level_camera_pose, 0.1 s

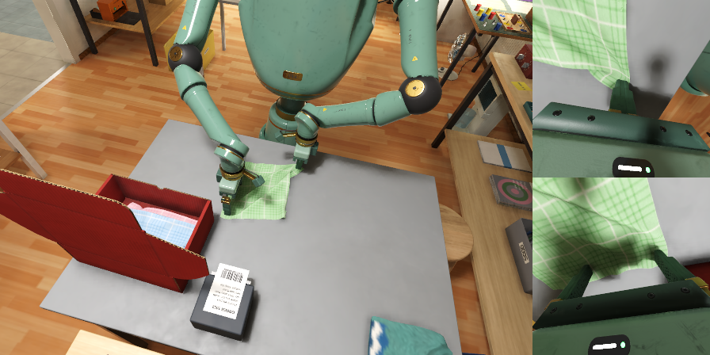R -56 771 524, 0 100 0, -23 0 -97, 110. L 163 771 665, -1 100 -1, 25 1 97, 0. Base. Camera 784, 5 79 62, 100 -6 0
R486693381500600500477500403110 L541693416499600499525501597000 B500500500

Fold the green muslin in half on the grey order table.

R486694381500600500477500403110 L541693416499600499524501597000
